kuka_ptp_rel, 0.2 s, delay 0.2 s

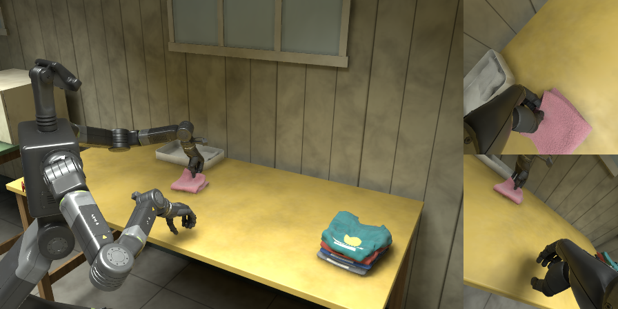R joints 19 63 -36 137 32 -58 38, 381 -193 47, 15 8 -98, 89 42 17, 30, tips 15 24 125, 21 69 126, 4 69 125, -12 70 121, -27 72 109. L joints 66 26 -55 71 47 -95 61, 582 190 42, -35 -19 -92, -81 -43 40, 0, tips 14 -52 119, 21 -58 126, 3 -58 125, -12 -52 121, -27 -54 109. Torso joints 266. Base. Camera -31 -1491 905, 40 83 -39, 90 -44 -2

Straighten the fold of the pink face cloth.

R: GRIP(29.9)
L: PTP_REL {A1 -0.04, A2 0.01, A3 0.00, A4 -0.11, A5 -0.02, A6 0.11, A7 -0.08}
L: SET_thumb({thumb_x -0.1, thumb_y 1.3, thumb_z 1.3})
L: SET_index({index_x -0.1, index_y -1.5, index_z 0.6})
